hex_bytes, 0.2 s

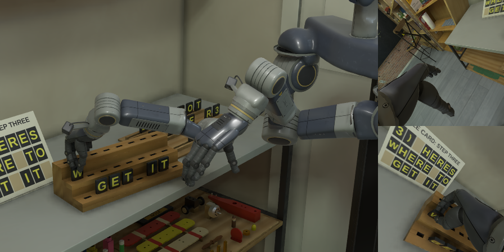R -296 736 1602, -6 100 6, -67 -8 73, 9, tips 15 33 125, 23 57 125, 7 57 125, -10 43 56, -22 42 51. L 61 582 1243, 0 100 0, 91 0 42, 96, tips 15 12 123, 21 -106 124, 4 -106 125, -13 -107 122, -28 -104 102. Base. Camera 843, 1 36 93, 100 -2 0

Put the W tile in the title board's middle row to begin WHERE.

7F280879C800800800C6C7FF7C78017FF83C7FE80084B7FE8017F08347F87F182A800800800800800800000800800800800800800800800800800800800800800800800800800
